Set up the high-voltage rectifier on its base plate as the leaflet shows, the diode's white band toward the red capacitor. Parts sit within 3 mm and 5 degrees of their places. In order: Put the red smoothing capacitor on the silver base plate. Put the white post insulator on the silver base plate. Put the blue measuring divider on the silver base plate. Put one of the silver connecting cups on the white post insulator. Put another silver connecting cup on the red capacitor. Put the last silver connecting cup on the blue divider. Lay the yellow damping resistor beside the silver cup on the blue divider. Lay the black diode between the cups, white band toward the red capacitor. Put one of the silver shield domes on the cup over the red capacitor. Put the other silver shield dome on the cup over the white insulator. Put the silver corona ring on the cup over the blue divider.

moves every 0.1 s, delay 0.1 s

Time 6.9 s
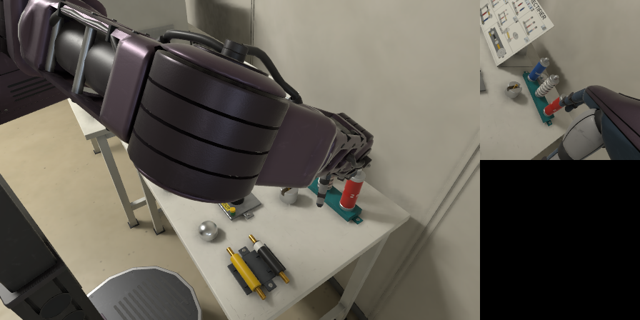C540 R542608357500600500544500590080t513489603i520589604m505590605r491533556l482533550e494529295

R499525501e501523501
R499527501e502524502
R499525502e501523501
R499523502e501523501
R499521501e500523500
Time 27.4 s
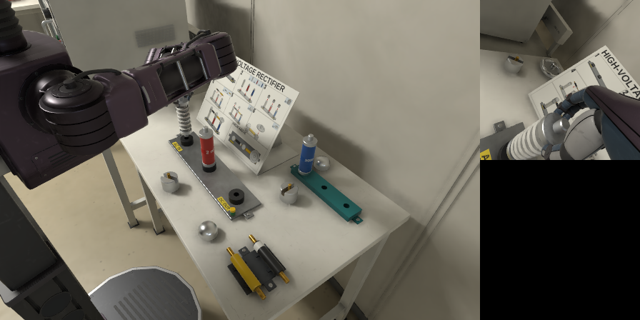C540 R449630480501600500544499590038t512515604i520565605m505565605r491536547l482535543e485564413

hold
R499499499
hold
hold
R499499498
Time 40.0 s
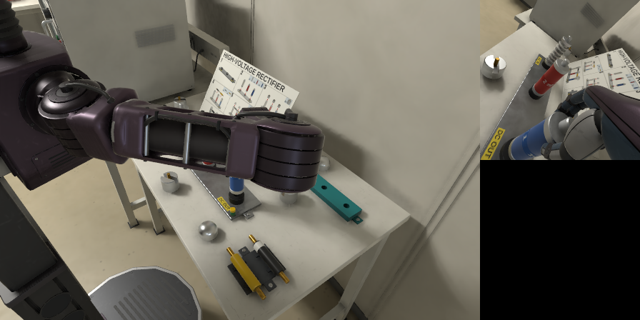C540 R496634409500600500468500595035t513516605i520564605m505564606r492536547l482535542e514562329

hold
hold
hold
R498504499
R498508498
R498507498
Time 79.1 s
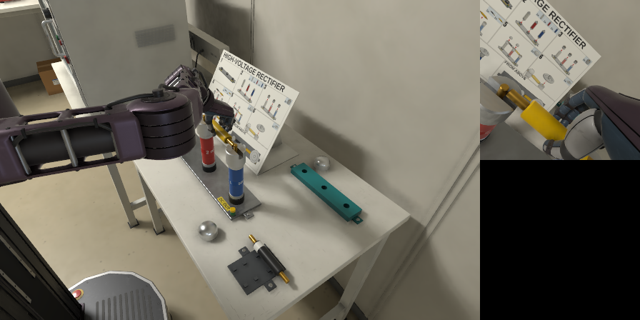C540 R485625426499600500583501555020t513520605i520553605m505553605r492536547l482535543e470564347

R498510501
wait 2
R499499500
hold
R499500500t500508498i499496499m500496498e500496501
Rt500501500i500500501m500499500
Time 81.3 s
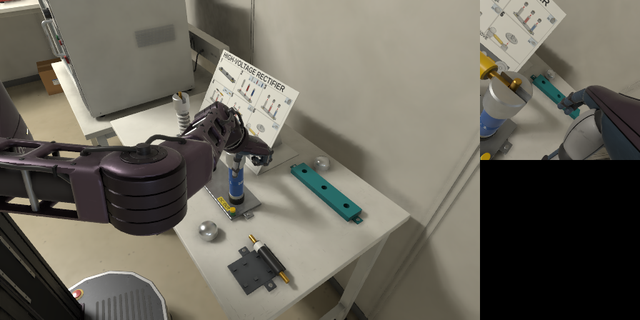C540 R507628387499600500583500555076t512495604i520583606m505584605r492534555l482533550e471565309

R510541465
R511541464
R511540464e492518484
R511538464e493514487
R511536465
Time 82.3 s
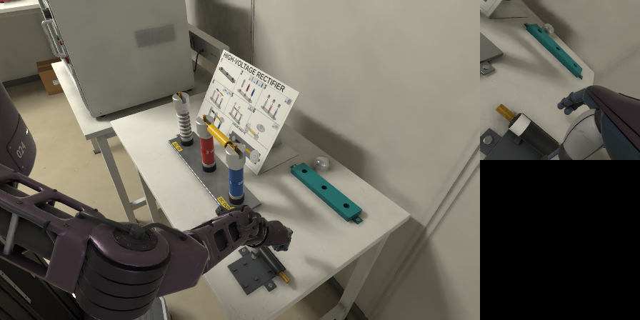C540 R517661357500600501583500555076t512495604i520583606m505584605r492533555l482533550e465579298

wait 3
R499499501
hold
R499499502
hold
R499499501
hold
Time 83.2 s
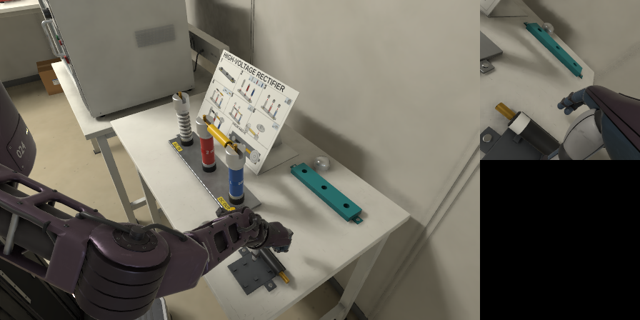C540 R517661357500600500583500555076t512495604i520583606m505584605r492533555l482533550e465579298

hold
R499508502500499500500t500512500i500489500m500488500
R500517503
R500524503t500511500i500490500m500488500
R500524502t500510500i500490500m500488500
R499517501t500512500i500490500m500488500
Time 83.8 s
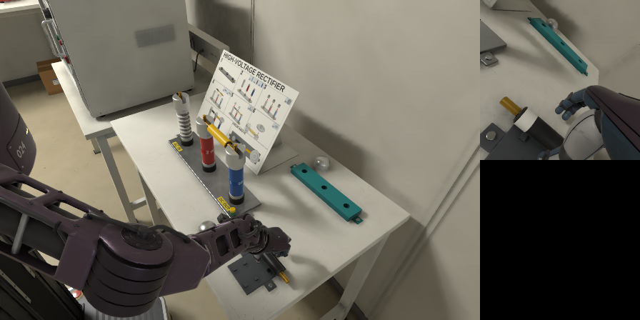C540 R517669357500600500583500556048t512509605i520570606m505569605r492533555l482533550e465585302

R499509500t500511500i500489500m501488500
Rt500510500i500487500m501488500
Rt500510500i500488500m500492500
Rt500498500i500492500m500494500
Rt501503499i500498499m500499499
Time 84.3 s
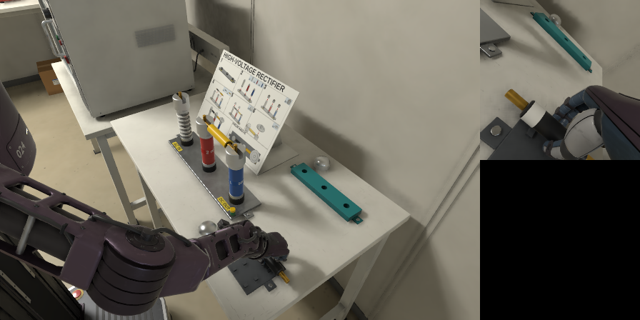C540 R517672357500600500583500556023t512518605i520553606m506554606r492533555l482533550e465586303

Rt501510497i499497498m500497498r500501498l500500499
Rt501517495i499495497m499495497r500500497l500500498
hold
R499499501t501515496i499492498m499493498r500500498l501500498
Rm500492497r500500498l501501498
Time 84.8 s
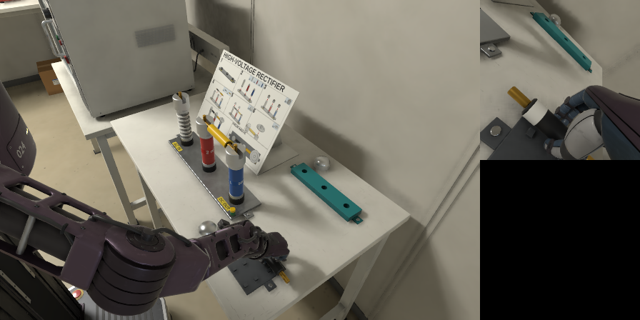C540 R517672357500600500583500556019t513522604i520554605m505554605r492533553l482533548e465586303

R499494501499499500500r500500498
R498484501499498500500r500500498l500500498
R495475501500493500500
R489472502500487500500r499500498l500500498e505470491
R486471502500483500500e505465492
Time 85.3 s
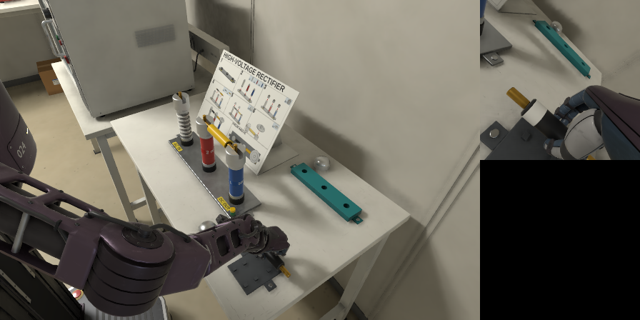C540 R515664358500600500577500563019t513522604i520553605m505553605r492533550l482533545e466579300

R484471503499481501500e504466494
R482471503499480501500r500501499l500501499e502470493
R482471503499480500500e500474492
R482471503500480500500e496481487
R482471503500480501500e494489485
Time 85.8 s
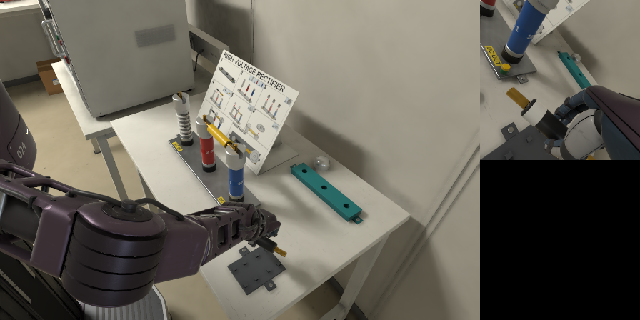C540 R508650359500600499552501585019t513522604i520553605m505553605r492534548l482534544e466565295

R481471503500479501500t500514496r500501499l500501499
R481470503499479501500
R481470503499479500500
R482470503500480500500
R482471503500480501500
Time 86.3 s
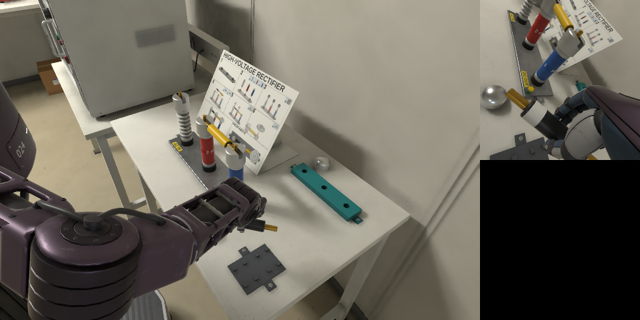C540 R498634360500600498516502599019t512522604i520553605m505554605r492535547l482535543e463563288

R482471502499480501500
R483471502499479500500
R483470501499479500500
R482471501500480501500e499491499
R481471501499480501500e499489499
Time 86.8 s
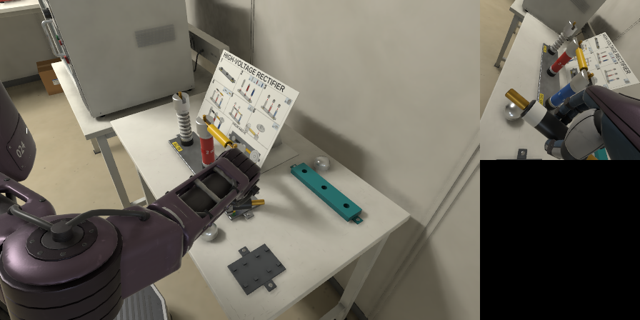C540 R491621360501600497485503599019t512522604i520553605m505554605r492535547l482535543e462559286

R482471502499480500500e500489501
R482471501499480500500e500491501
R482473501500480500500e501491503
R482474501500481500500e500488502
R485478501499484500500t502514497r500501499e501488504
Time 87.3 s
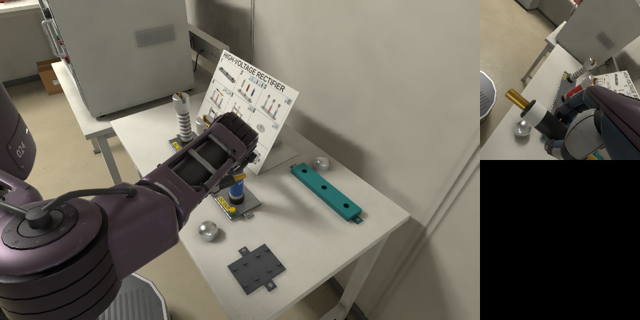C540 R481606360503600497450504586019t512522604i520553605m505554605r492535547l482535543e462554286

R489483500499488500500e501490504
R493490500499493501500e500496501
Re500499500
R498498501
R499499501500500500500
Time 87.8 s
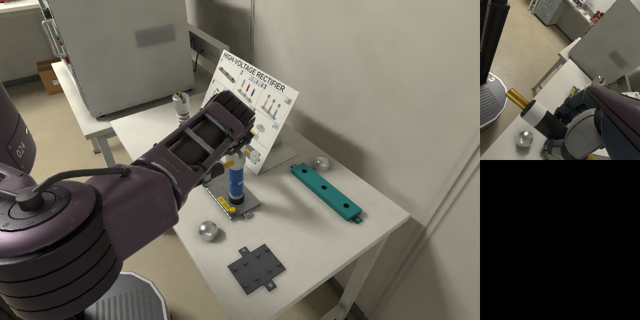C540 R479603360502600497442504582019t512521604i520553605m505553605r492536547l482535543e462551287

hold
hold
B501499505
B504498513
B507496523
B510494532
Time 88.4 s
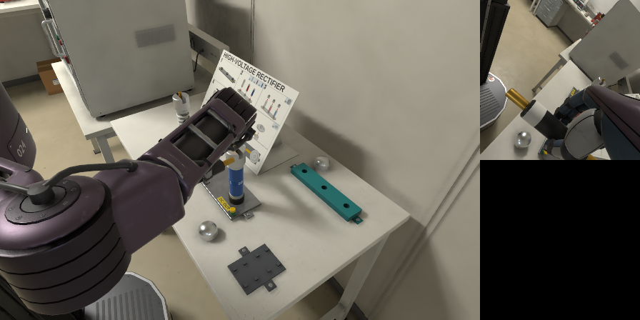C540 R480603364502600497439504580019t512521604i520553605m505553605r492536547l482535543e466551290

B512492541
B515491550
B517491557
B519490564
B520488570
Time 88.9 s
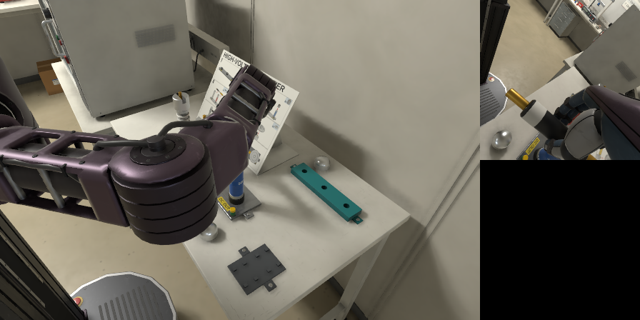C540 R488603387503600497424504565019t512521604i520553605m505553605r492536547l482535543e486551310

B522487575
B523487579
B525487582
B525486582
B525486582
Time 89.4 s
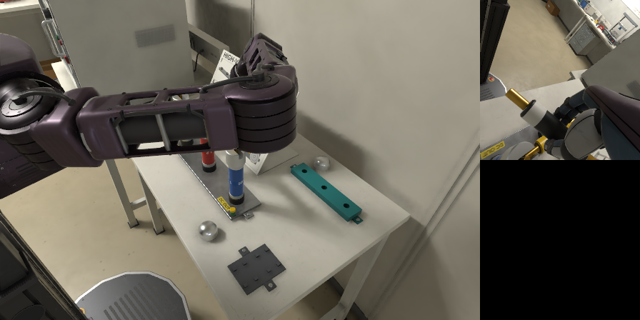C540 R489603417503600498409504542019t512521604i520553605m505553605r492536547l482535543e510551345

B524487582
B524487581
B523487577
B522488572
B520489567
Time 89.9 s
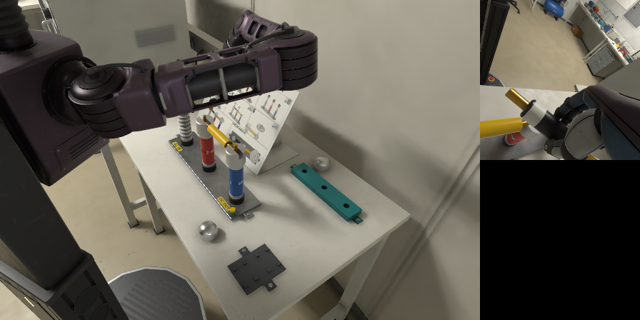C540 R480603451504600499401504512019t512521604i520553605m505553605r492536547l482535543e522551386

B518490562
B516491555
B513492546
B511493538
B508495528
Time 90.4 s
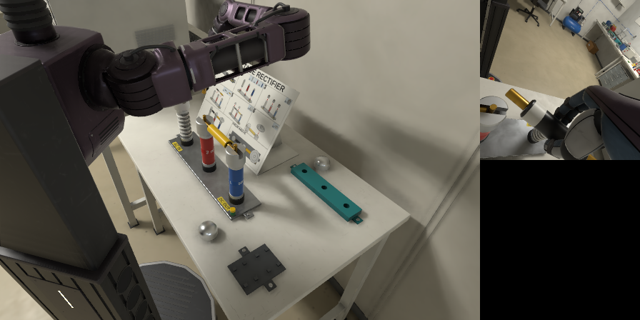C540 R471603468504600500400504495019t512521604i520553605m505553605r492536547l482535543e523551414

B506496519
B503498509
hold
hold
hold
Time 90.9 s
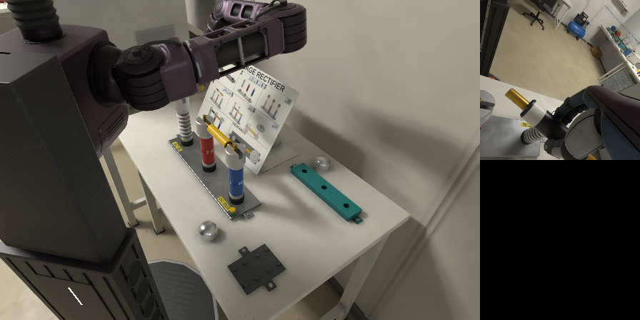C540 R469603471504600500400504492019t512521604i520553605m505553605r492536547l482535543e522551419

hold
R497503497500496500500
R495507493500491500500
R493511488500486499500
R492513486500484499500
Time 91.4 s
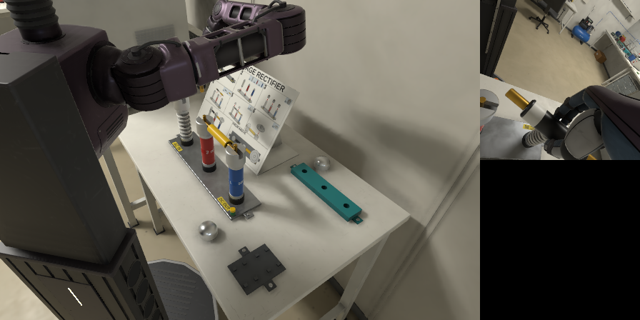C540 R467606469504600500402504481019t512521604i520553605m505553605r492536547l482535543e522553420

R491515485500482500500
R491516485500482500500
R491515485500482499500
R492514486501483499500e495503508
R493511489501487500500
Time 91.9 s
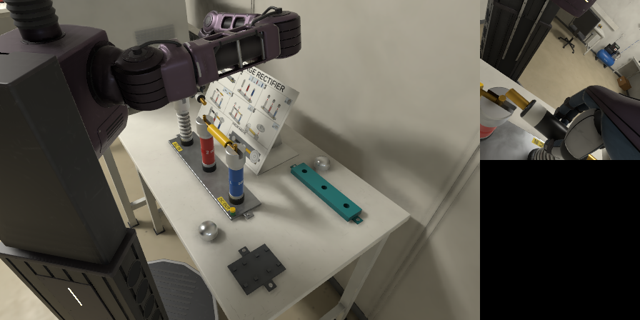C540 R464614462505600502412505452019t512521604i520553605m505553605r492536547l482535543e520556424

R495508492500491500500
R497504495499495500500
hold
hold
R494501502
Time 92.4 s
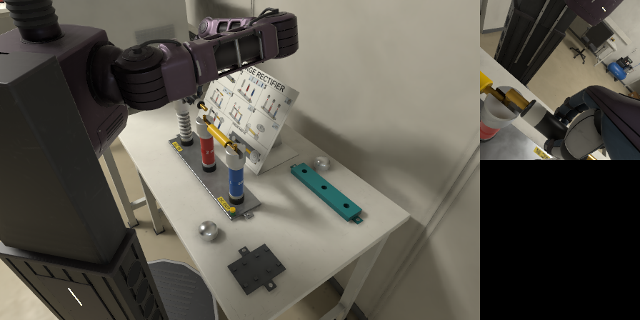C540 R462616460504600502417504445019t512521604i520553605m505553605r492536547l482535543e519557425

R489503504501501499500
R490504504
R495504501
R499504499
R500504499
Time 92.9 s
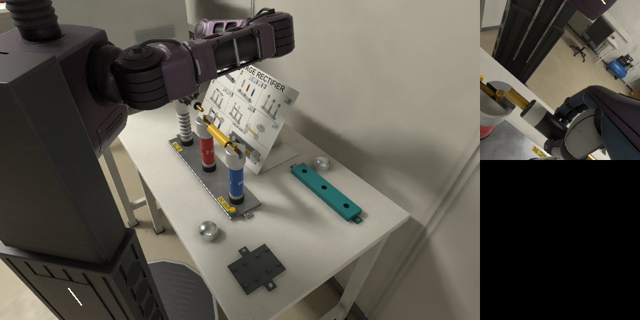C540 R460618461505600503416506445019t512521604i520553605m505553605r492536547l482535543e518558427

R499504499
R498506500
R499510500
R499514500
R499516499
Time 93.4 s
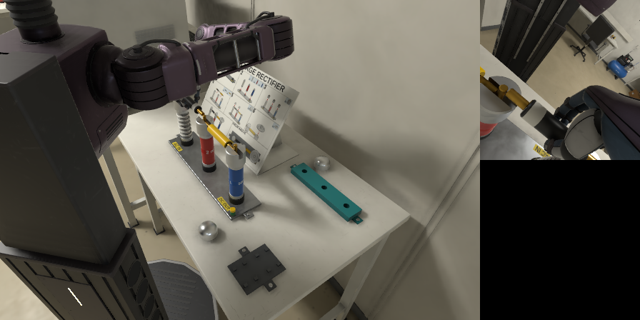C540 R460624461505600503416505445019t512521604i520553605m505553605r492536547l482535543e518560428

R499515499
R499510499
hold
hold
Rt501511497i499494498m500494498
Rt500504499i500498499m500498499
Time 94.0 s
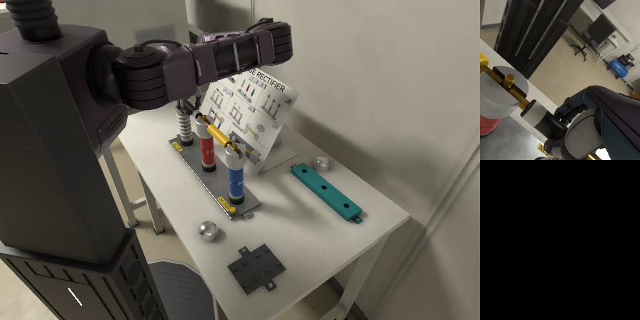C540 R460627461505600503416506445019t512521604i520553605m506553605r492536547l482535543e517562428

R498490499t500499500i500501500m500501500e501493500
R499480500t500497500i500503500m500503500e502487497
R502474504500504500500t500496500i500505500m500505500e504486494
R506475508500509501500t500484500i501518500m500517500r500499503l500499503e505488492
R514474515500514501500t501474500i500529500m500527501
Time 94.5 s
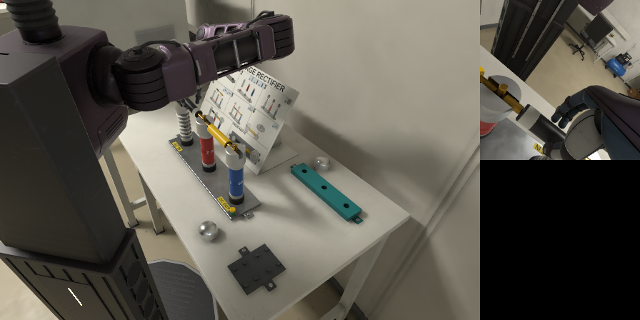C540 R461618462504600503413505450033t512514605i520560605m506561605r492536547l482535543e518558426

R520471520500517500500t501476499i499527499m500527500r500498506l501498505
R525471523499519500500i499516499r500499503l500500503
R528472523500520500500
R531474522500520500500r500500502l500500501
R532475520500520500500r500499502l500500501
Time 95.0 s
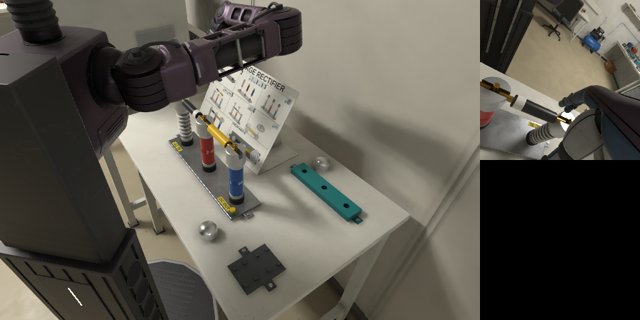C540 R474605473504600501402504480080t513491604i520588605m506587605r492534552l482534548e521553421

R535478519500520500500r500500502
R537480518500520500500r500500502l501499502e504492491
R539483516501520500500e504492492
R541486514501520500500l500500501
R542490511500520500500l500500501
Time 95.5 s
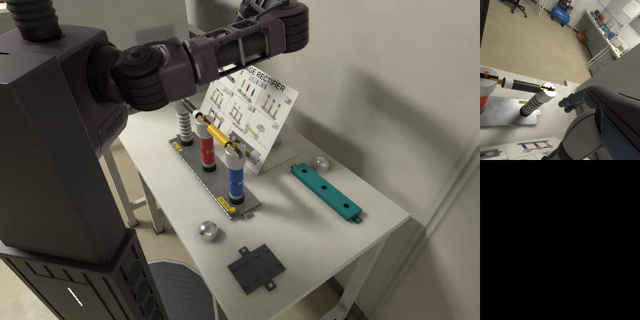C540 R494595482503600500401503515080t513491604i520587605m506587605r492533555l482533550e524550416

R543492509500519500500
R545496507500520499500
R545500504501520499500
R545504501501520500500e505502491
R544507499501520500500
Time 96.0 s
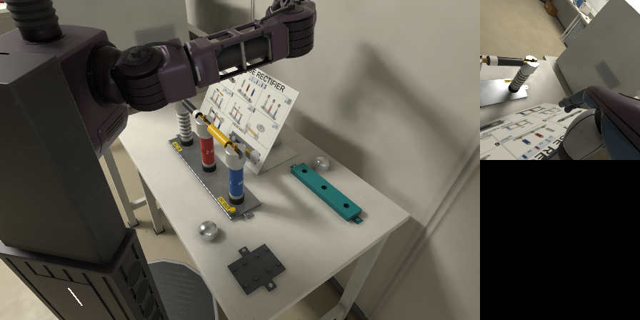C540 R517594486502600499412502548080t513491604i520587605m506587605r492534555l482533551e526551412

R544510497500520500500
R543513495500520499500
R541516493500519499500
R540518492501520499500
R539520490501520500500
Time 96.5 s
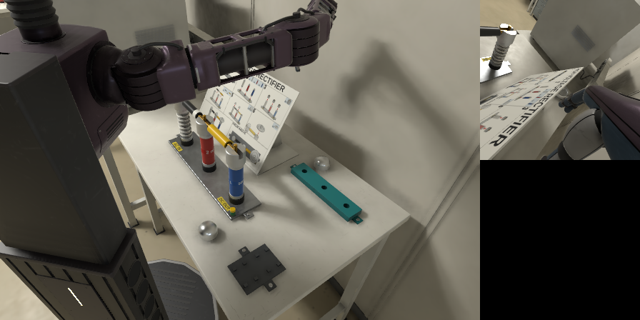C540 R539602483502600499434502575080t513491604i520587605m506587605r492534555l482533551e528555408

R537522488501520500500
R536525486500520500500e503508491
R534526485500520499500
R532528485501520499500
R529530484501520500500
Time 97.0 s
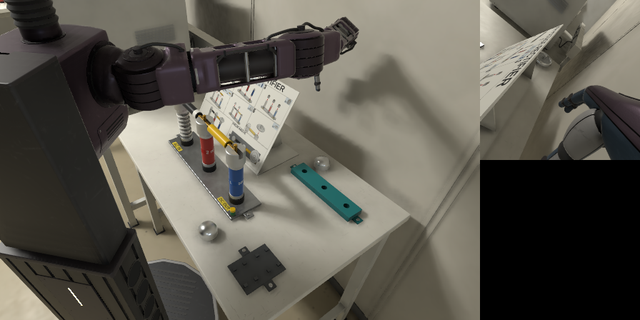C540 R557614477501600499464501593080t513491604i520587605m506587605r492534555l482533551e530560403

R527532482501520500500
R525533482501520500500
R522535482500520499500
R519536482500519499500
R515538481501520499500
